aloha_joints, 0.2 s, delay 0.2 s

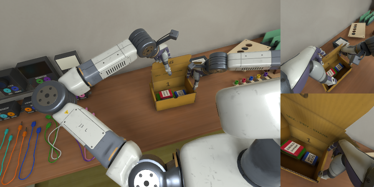R joints 99 29 -102 103 63 -58 80, 579 -8 100, -3 21 -98, 99 15 0, 52, tips 15 0 124, 15 91 125, 6 44 73, -10 41 65, -22 40 59. L joints 120 52 -97 114 93 -61 65, 520 112 276, -5 -37 -93, -99 14 0, 57, tips 15 2 125, 15 -97 125, 6 -43 74, -10 -40 66, -21 -39 60. Torso joints 589. Base. Camera -57 184 736, 68 9 -73, -1 -99 -14
[2.086, 0.914, -1.690, 1.982, 1.616, -1.063, 1.134, 0.60, 0.015, 0.002, 0.125, 0.015, -0.097, 0.125, 0.006, -0.043, 0.074, -0.010, -0.040, 0.066, -0.021, -0.039, 0.060, 1.728, 0.512, -1.777, 1.804, 1.092, -1.012, 1.404, 0.55, 0.015, 0.000, 0.124, 0.015, 0.091, 0.125, 0.006, 0.044, 0.073, -0.010, 0.041, 0.065, -0.022, 0.040, 0.059, 0.589, 0.000, 0.000, 0.000]

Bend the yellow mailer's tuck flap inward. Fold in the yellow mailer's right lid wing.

[1.980, 1.015, -1.758, 2.165, 1.452, -0.906, 1.279, 0.59, 0.015, 0.003, 0.124, 0.015, -0.094, 0.126, 0.006, -0.043, 0.074, -0.010, -0.040, 0.066, -0.021, -0.039, 0.059, 1.709, 0.505, -1.790, 1.793, 1.075, -1.001, 1.410, 0.53, 0.015, 0.003, 0.125, 0.015, 0.092, 0.125, 0.006, 0.044, 0.072, -0.010, 0.041, 0.065, -0.021, 0.040, 0.059, 0.588, 0.000, 0.000, 0.000]
